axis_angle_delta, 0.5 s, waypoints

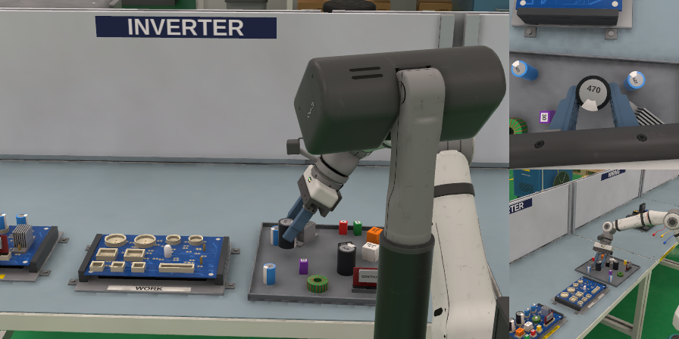R 640 217 861, -3 54 -84, 100 5 0, 33. Camera -789 309 1578, 92 -2 -38, -2 -100 0

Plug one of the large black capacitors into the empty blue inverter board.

position: 0.9 13.4 2.4; rotation: 0.01 0.00 -1.00 32.4; gripper: 0.0
